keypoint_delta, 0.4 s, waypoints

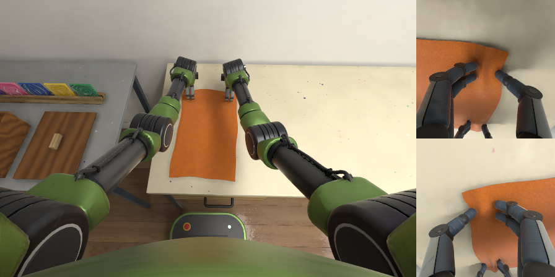R 105 784 646, 0 100 -3, -7 -3 -100, 32, tips 0 -25 145, 12 24 146, -12 24 146. L -87 784 659, 0 100 -3, 1 3 100, 32, tips 0 25 145, 12 -23 147, -12 -24 146. Base. Head 0 63. Camera 1603, 0 89 45, 100 0 0

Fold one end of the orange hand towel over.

R500505495499501480500499503t500506501i500493501m500493501 L499505494500501480501500504t500495500i500508500m500508500 B500500500
